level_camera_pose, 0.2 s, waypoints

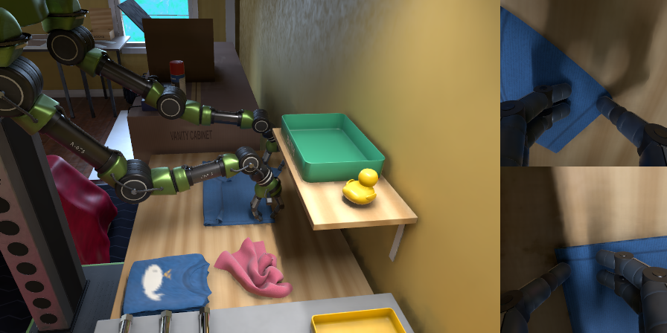R 75 757 933, 0 100 0, -100 0 -9, 26, tips 0 -22 145, 12 21 147, -12 20 146. L 124 757 1253, 0 100 1, 98 0 21, 26, tips 0 22 145, 12 -21 147, -12 -21 146. Base. Camera 776, 1 51 86, 100 -2 0
R519689483500600500400500491026t500500500i500500500m500500500 L531689563500600501598500521026t500500500i500500500m500500500 B500500500

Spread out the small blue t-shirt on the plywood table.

R519690483500600500400500491026i500500499m500499500 L531690563500600501598500521026i500501500m500501500
